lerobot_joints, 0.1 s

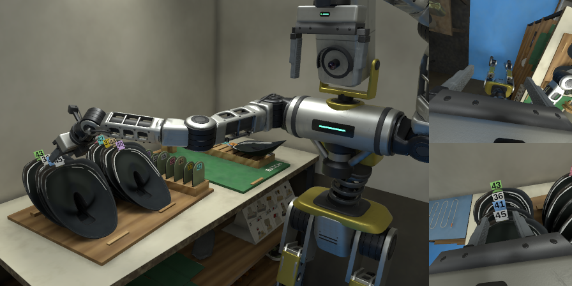R joints 86 7 80 52 74 50 34, 534 -669 229, 10 -77 -63, -99 -12 0, 52. L joints 157 5 -131 55 158 -111 37, 395 85 531, 0 0 -100, 0 -100 0, 110. Torso joints 457. Base. Camera 1068 374 628, -73 -60 -31, -64 77 1
{"right_j1.pos": 85.9, "right_j2.pos": 6.8, "right_j3.pos": 79.6, "right_j4.pos": 51.5, "right_j5.pos": 74.4, "right_j6.pos": 50.5, "right_j7.pos": 33.7, "right_grip.pos": 47, "left_j1.pos": 156.5, "left_j2.pos": 5.4, "left_j3.pos": -131.3, "left_j4.pos": 55.1, "left_j5.pos": 157.6, "left_j6.pos": -111.1, "left_j7.pos": 36.9, "left_grip.pos": 100, "t1.pos": 457.3, "forward.pos": 0.0, "left.pos": 0.0, "turn_left.pos": 0.0}

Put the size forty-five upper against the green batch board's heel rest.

{"right_j1.pos": 84.9, "right_j2.pos": 10.6, "right_j3.pos": 79.6, "right_j4.pos": 46.2, "right_j5.pos": 74.3, "right_j6.pos": 50.0, "right_j7.pos": 36.2, "right_grip.pos": 47, "left_j1.pos": 156.6, "left_j2.pos": 5.5, "left_j3.pos": -131.3, "left_j4.pos": 55.2, "left_j5.pos": 157.6, "left_j6.pos": -111.0, "left_j7.pos": 36.9, "left_grip.pos": 100, "t1.pos": 457.3, "forward.pos": 0.0, "left.pos": 0.0, "turn_left.pos": 0.0}
